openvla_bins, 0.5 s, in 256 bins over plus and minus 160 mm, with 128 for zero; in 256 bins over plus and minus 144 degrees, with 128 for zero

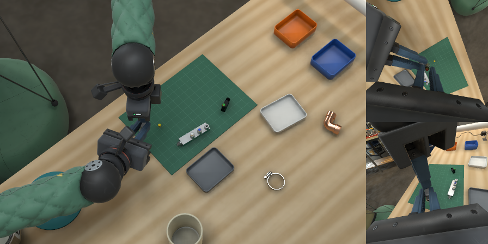R -96 10 1209, 36 -54 76, 92 32 -21, 11. L -89 -18 1195, 4 45 89, 5 -89 45, 13. Camera 1201, -4 -45 -89

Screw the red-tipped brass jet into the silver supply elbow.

128 128 128 128 128 128 0 128 128 129 128 130 133 0
